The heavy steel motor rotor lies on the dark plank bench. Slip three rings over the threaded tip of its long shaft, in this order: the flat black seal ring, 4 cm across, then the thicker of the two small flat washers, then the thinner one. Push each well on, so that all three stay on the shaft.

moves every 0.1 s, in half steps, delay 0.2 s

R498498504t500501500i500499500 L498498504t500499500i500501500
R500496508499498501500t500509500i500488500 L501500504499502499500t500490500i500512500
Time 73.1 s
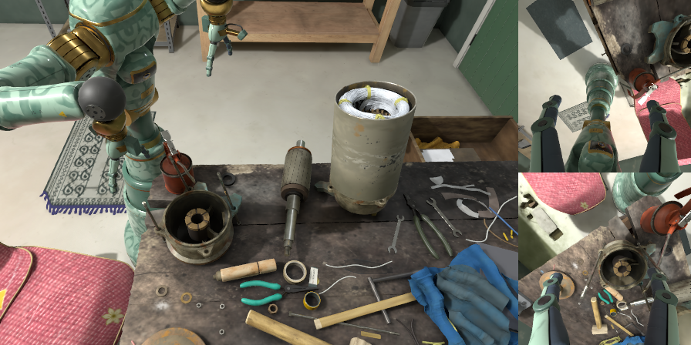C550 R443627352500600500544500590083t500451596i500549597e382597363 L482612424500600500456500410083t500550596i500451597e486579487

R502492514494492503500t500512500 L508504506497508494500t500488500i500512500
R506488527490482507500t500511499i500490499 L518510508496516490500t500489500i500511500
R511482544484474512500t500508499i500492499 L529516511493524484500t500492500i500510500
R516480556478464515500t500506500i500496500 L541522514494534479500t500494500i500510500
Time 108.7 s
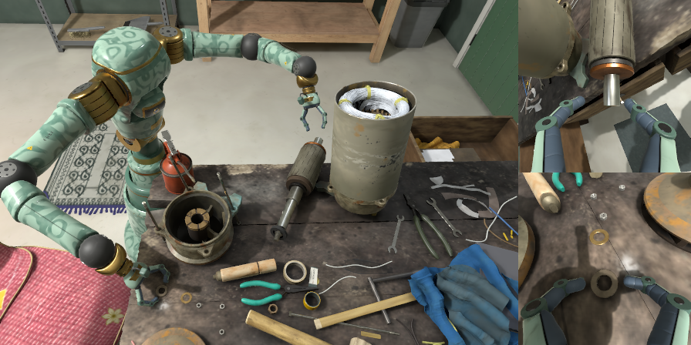C550 R454690317570567477468500405034t500477584i500522585e372648362 L549669433522571433427557536040t500526596i500475597e501651511

hold
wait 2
R500500503
hold
hold
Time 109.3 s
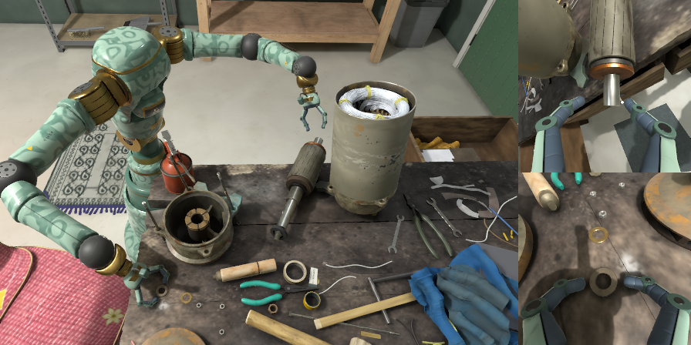C550 R453691317570567477468500405034t500477584i500522585e372648362 L549669433522571433427557536040t500526596i500475597e501651511

Rt500506500i500495500
R497498503
R497496503
Ri500495500
R500496503i500495500
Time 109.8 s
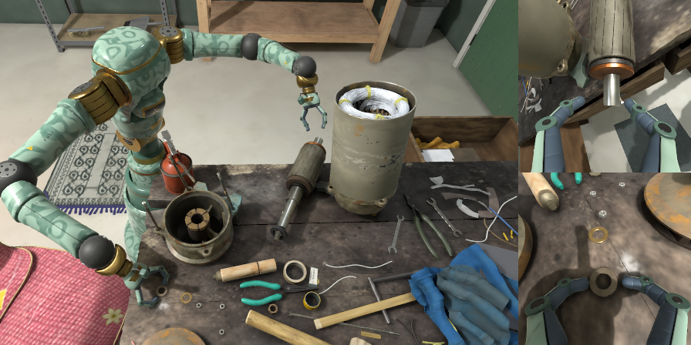C550 R453691317570567477468500405027t500481584i500520584e372648362 L549669433522571433427557536040t500526596i500475597e501651511

Ri500497500
Rt500500499i500497499
Rt500502498i500495497
hold
Rt500505499i500494498
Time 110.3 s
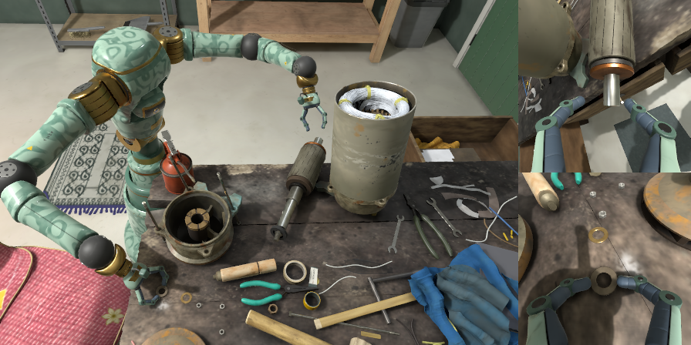C550 R453691317570567477468500405023t500482584i500516585e372648362 L549669433522571433427557536040t500526596i500475597e501651511

hold
Rt500505498
Ri500493497
Rt500505498i500492497
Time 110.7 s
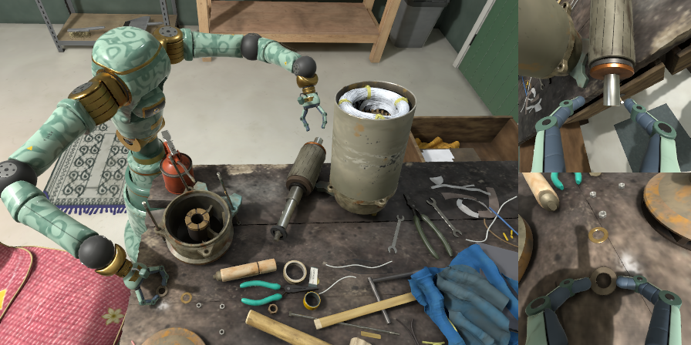C550 R453691317570567477468500405022t500483584i500516585e372648362 L549669433522571433427557536040t500526596i500475597e501651511

R500496503
R500490503
R497482503499500499500
R493474504
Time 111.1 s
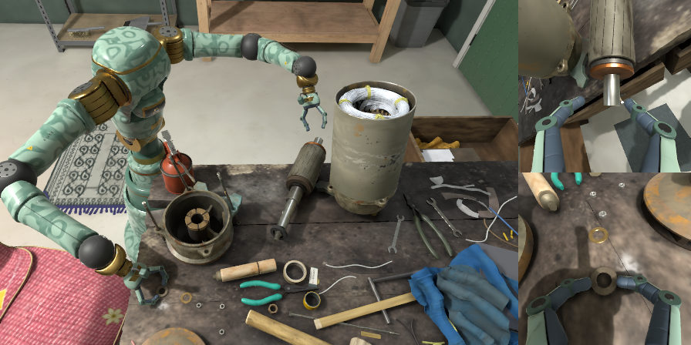C550 R453691317570567477468500405022t500483585i500516585e372648362 L549669433522571433427557536040t500526596i500475597e501651511

R490470507
R483462508
R480458511
R486470508
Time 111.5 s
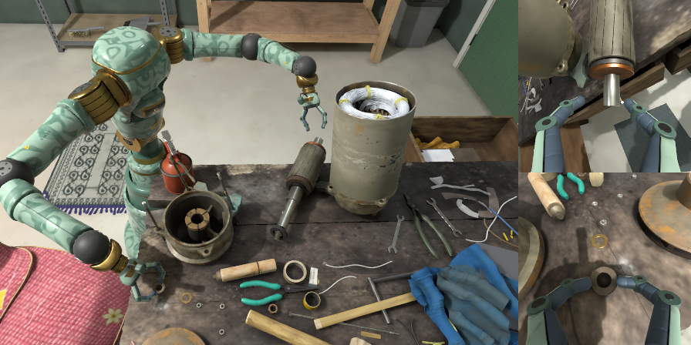C550 R452686317571567476468500405022t500483585i500515585e370648363 L549669433522571433427557536040t500526596i500475597e501651511

hold
hold
hold
hold
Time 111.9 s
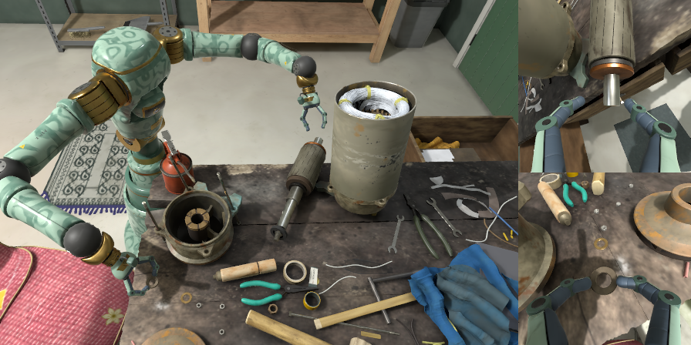C550 R450681318571567476468500405022t500483585i500515585e367649365 L549669433522571433427557536040t500526596i500475597e501651511

R504490502504500499500
R511478498509500497500
R523460495519502496500
R534446493528504495500
R545430496537504493500
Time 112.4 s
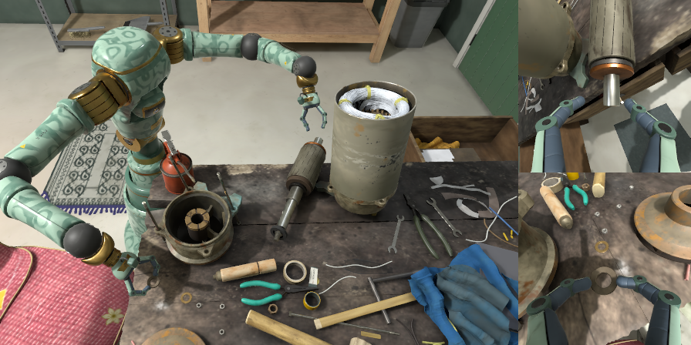C550 R451679318571567479468503405022t500483585i500515585e368649364 L549669433522571433427557536040t500526596i500475597e501651511

R554420499540504493500
R556418505540506496500
R559420511538508500500
R562424519537510504500e585450500
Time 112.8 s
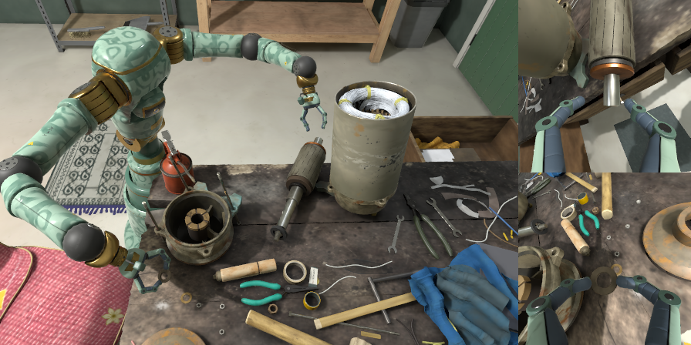C550 R460666316574567494466529410022t500483585i500515585e380642360 L549669433522571433427557536040t500526596i500475597e501651511

R564428528534512507500e588448506
R564434536531516510500
R565442541531518512500
R566452548529520514500
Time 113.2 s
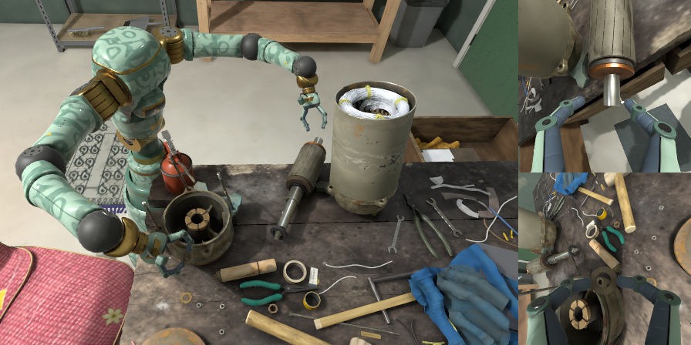C550 R474650320572569507459551424022t500483585i500515585e397632360 L549669433522571433427557536040t500526596i500475597e501651511

R567466555528524515500
R569482559531528515500
R569498559531532515500
R565520555532534514500
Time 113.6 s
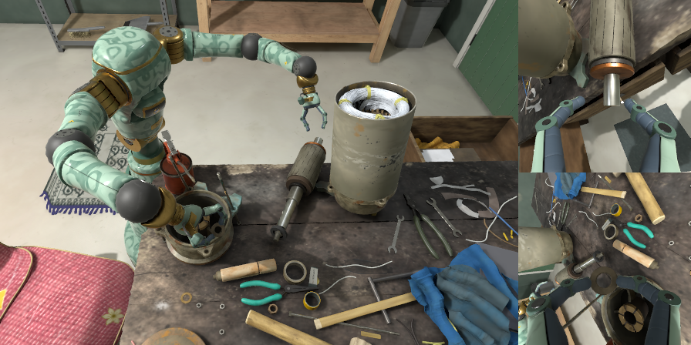C550 R489640329566574512443560444022t500483585i500515585e413624364 L549669433522571433426557536040t500526596i500475597e501651511

R559540549535534511500
R552558539537534507500
R547570530538534503500
R539578518538532497500
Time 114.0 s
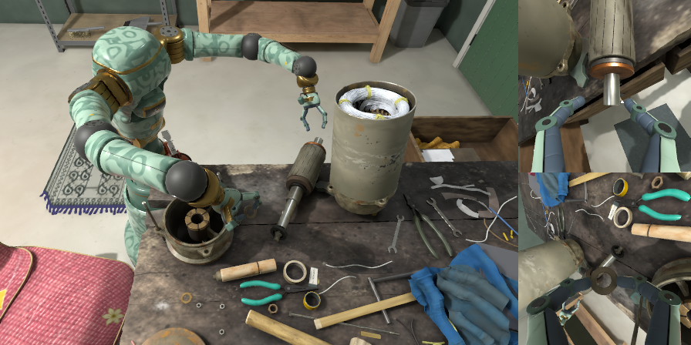C550 R503644340562577515427564475022t500483585i500515585e424624368 L549669433522571433426557536040t500526596i500475597e501651511

R532582511537528496500
R525578504534522496500
R518568499530518494500
R510548499520514495500
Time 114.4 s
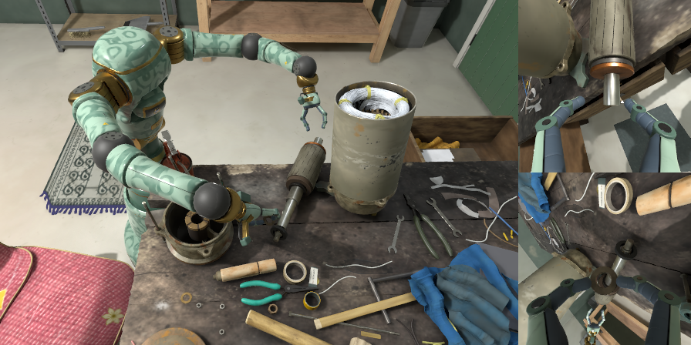C550 R513660344566572522425566511022t500483585i500515585e430633368 L549669433522571433427557536040t500526596i500475597e501651511

R503528500513508496500
R499512501
hold
R494498505500500500500
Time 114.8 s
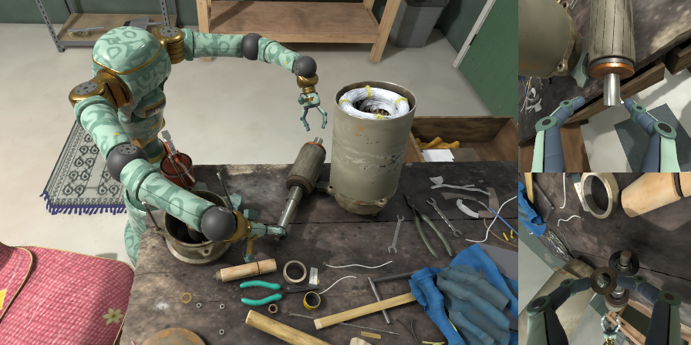C550 R516671344571565526430565530022t500483585i500515585e434641369 L549669433522571433427557536040t500526596i500475597e501651511

hold
R496498504
hold
Ri500491496
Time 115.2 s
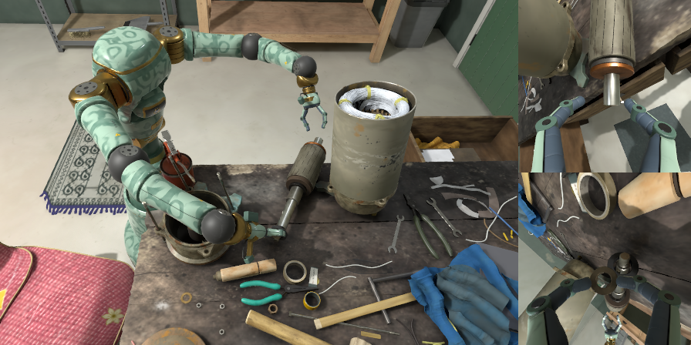C550 R516672344571565527430564530022t500483585i500515585e434642369 L549669433522571433427557536040t500526596i500475597e500651511

hold
hold
R494498505
R493498507
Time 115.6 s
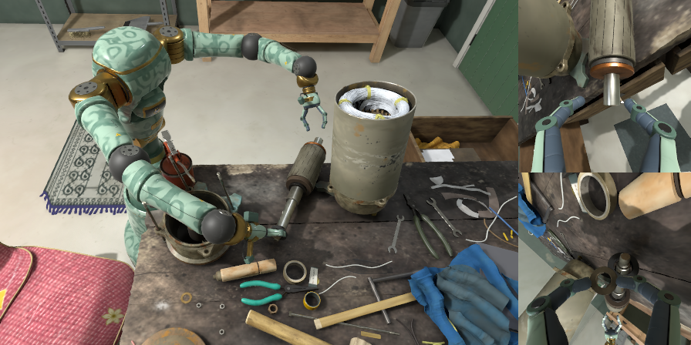C550 R517672344571565527430564530022t500483585i500515585e434642370 L549669433522571433426557536040t500526596i500475597e501651511

hold
hold
hold
R496506504
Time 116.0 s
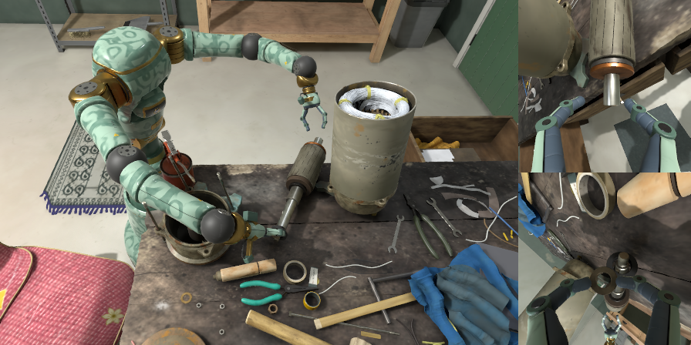C550 R516672344571565526430564530022t500482585i500515585e433641369 L549669433522571433427557536040t500526596i500475597e501651511

R496516504
R496528504
R496534504
R496532504
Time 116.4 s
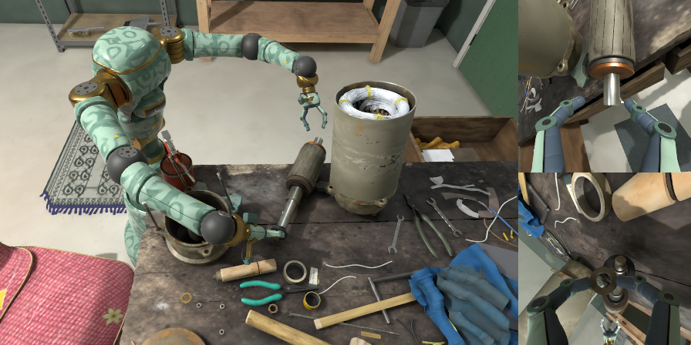C550 R516675344571565527430564530022t500482585i500515585e433642369 L549669433522571433427557536040t500526596i500475597e501651511

R496524504501498499500
R496516504
R496508504
R496502504
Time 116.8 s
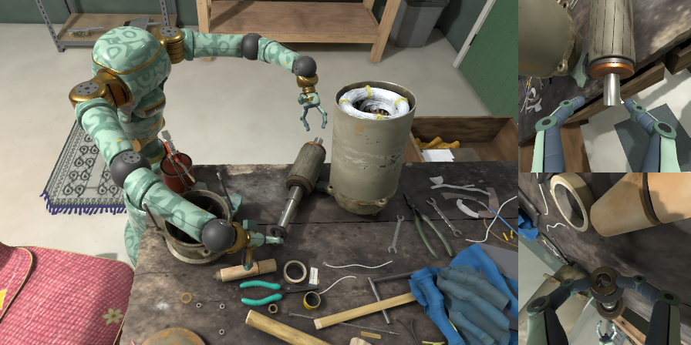C550 R516681344571565528430565530022t500482585i500515585e434646369 L549669433522571433427557536040t500526596i500475597e501651511

hold
hold
R497500506
R498500507
R500500508
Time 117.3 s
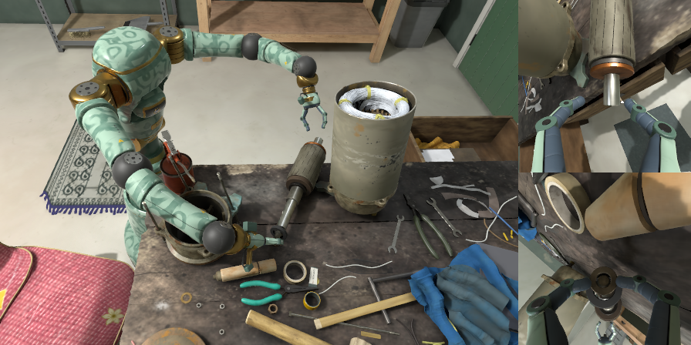C550 R516682344571564528430565530022t500482585i500515585e434647370 L549669433522571433427557536040t500526596i500475597e501651511

hold
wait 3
R497496506
hold
R496496507501498499500
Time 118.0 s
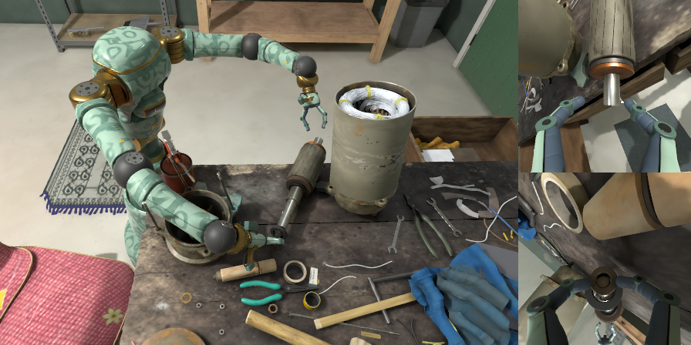C550 R517683344571564528430565530022t500482585i500515585e435648370 L549669433522571433427557536040t500526596i500475597e501651511

R497498508
R497498508
R497498508500500497500
R497498508500498497500
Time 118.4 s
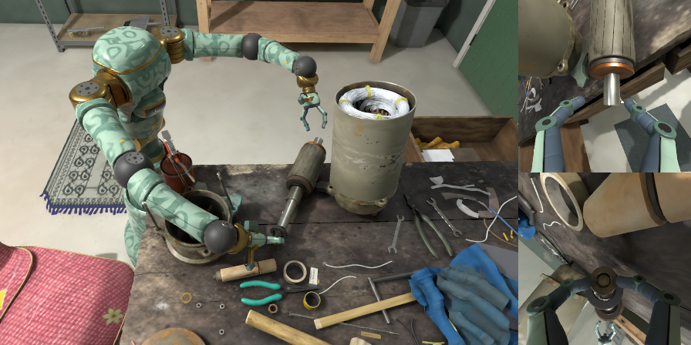C550 R517682345571564529430565530022t500482585i500515585e435648370 L549669433522571433427557536040t500526596i500475597e501651511

R497498508501498499500
hold
hold
hold
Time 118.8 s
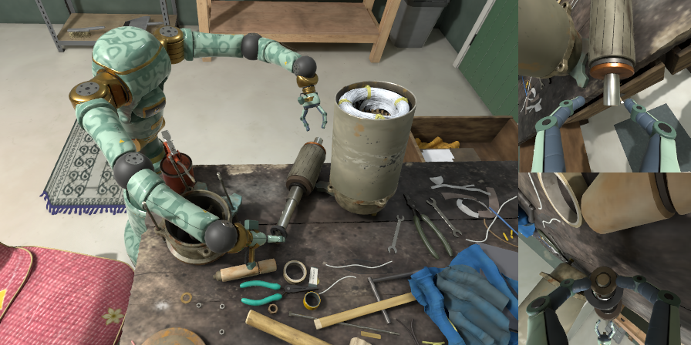C550 R518682346572563530430565530022t500482585i500515585e435648370 L549669433522571433427557536040t500526596i500475597e501651511

R497498508501498499500
R500498511503498497500
R501498513503498497500
R498496513503496497500
R498496513503496497500
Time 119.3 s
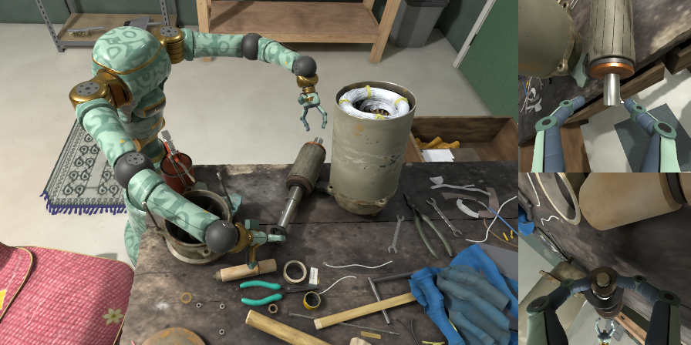C550 R518682347572562531431566530022t500482585i500515585e435648370 L549669433522571433427557536040t500526596i500475597e501651511

R498498513
R497498511500498497500
hold
hold
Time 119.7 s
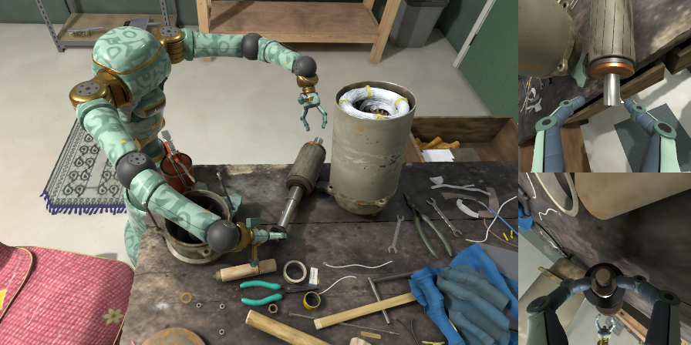C550 R519682349572560534431566530022t500482585i500515585e436649371 L549669433522571433426557536040t500526596i500475597e501651511

hold
Rt500503499i500496498
Rt500500501i500499500
Rt500498500i500502500
Rt500495500i500505500
Rt500495500i500505500
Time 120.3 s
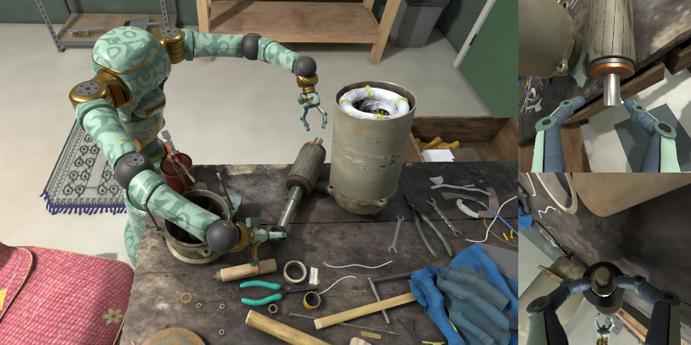C550 R519682349573559534432567529022t500482585i500515585e435649370 L549669433522571433427557536040t500526596i500475597e501651511

Rt500497500i500505500
hold
hold
hold
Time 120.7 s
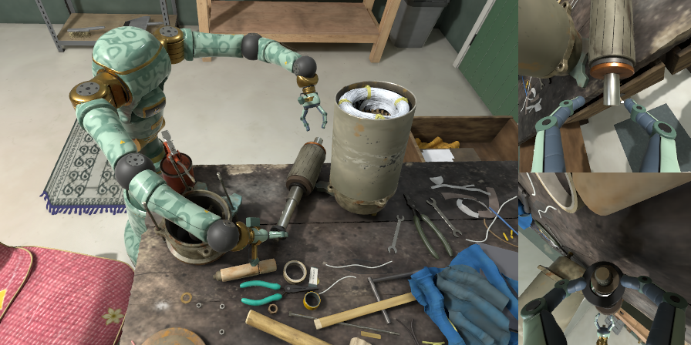C550 R519682349573559535432567529031t500478585i500520585e435649370 L549669433522571433426557536040t500526596i500475597e500651511

hold
R496498504
hold
R494496503499502501500
R490494501
R487488498497504503500t500501500
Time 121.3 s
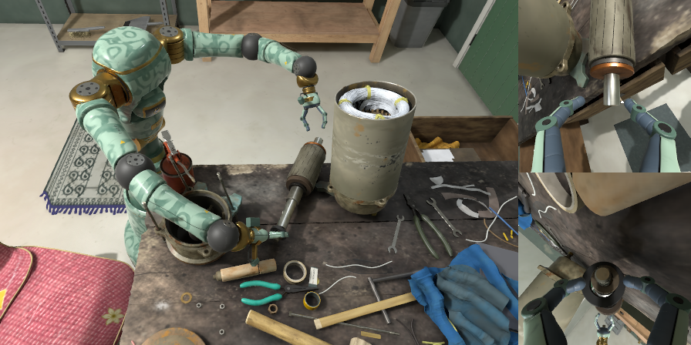C550 R519682349573559534432567529034t500477585i500522585e435649370 L549669433522571433426557536040t500526596i500475597e501651511

R485482495494506505500e486476494
R483470494493508507500e489468491
R488458492494506505500e499472499
R493456493497504503500e508478506
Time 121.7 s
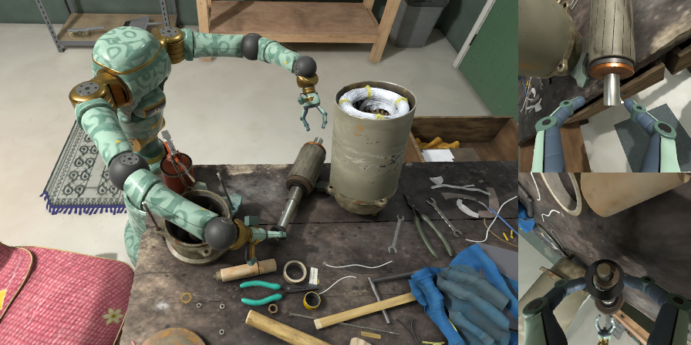C550 R517680348572562531431566530033t500478585i500522585e432646368 L549669433522571433427557536040t500526596i500475597e501651511

R497462494500502503500
R497474497
hold
hold
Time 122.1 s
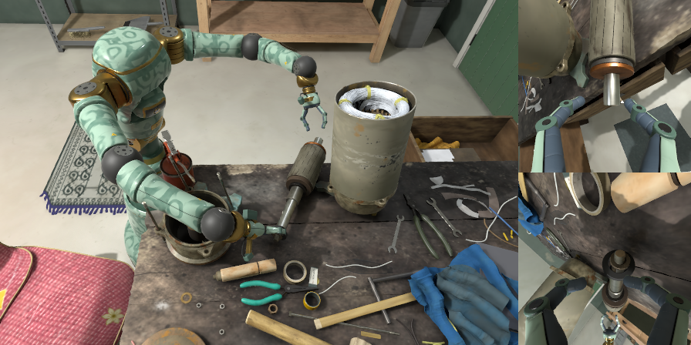C550 R516672345571565527430564530033t500478585i500522585e432640368 L549669433522571433426557536040t500526596i500475597e501651511

R496498504
hold
R496492504497500500500t500501499i500497499
R493482504494500500500t500504498i500493497
R488462505490498501500t500501499i500497499
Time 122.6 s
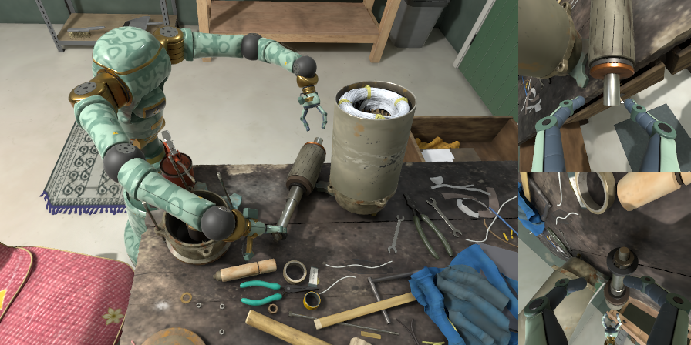C550 R516671345571565527430564531033t500478585i500522585e432640369 L549669433522571433427557536040t500526596i500475597e501651511

R481438506484498504500t500503499i500495499
R479418506477496505500t500499501i500502502
R473404503473492506500
R467400500470490506500i500503501
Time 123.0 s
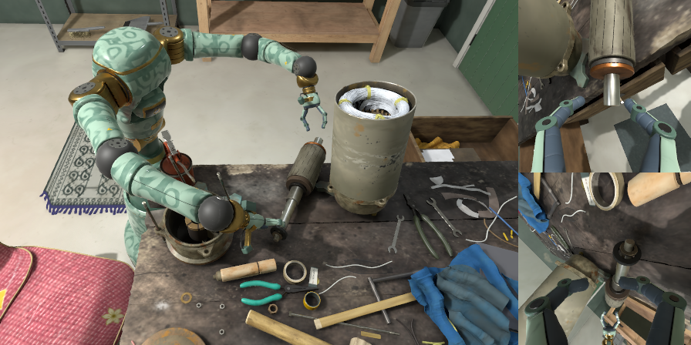C550 R515663345570568523428565525025t500481584i500517583e429634368 L549669433522571433427557536040t500526596i500475597e501651511

R462402494466488504500
R455410484463484504500
R449422474462478503500
R443444465462472500500
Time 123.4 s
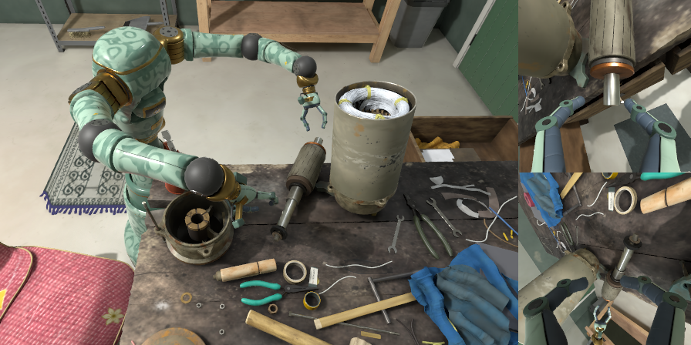C550 R508643344566574512425566505029t500480585i500519585e424622369 L549669433522571433426557536040t500526596i500475597e501651511

R438470457460470499500
R434498449461468496500
R433522445462466494500
R437544444463464493500
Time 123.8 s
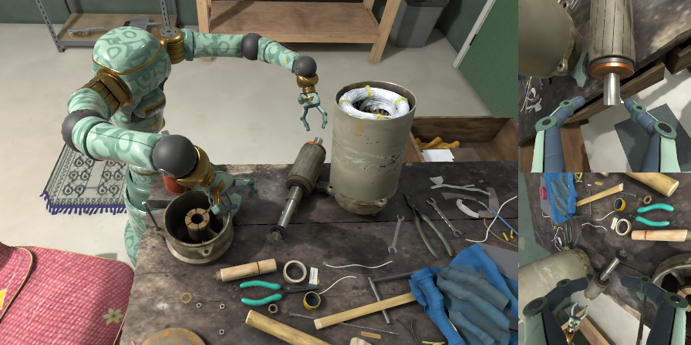C550 R497631337564577502427562472029t500480585i500519585e418617369 L549669433522571433426557536040t500526596i500475597e501651511

R441562448466466493500e450538476
R445572453466468493500
R448578458466470493500
R452584466468472495500
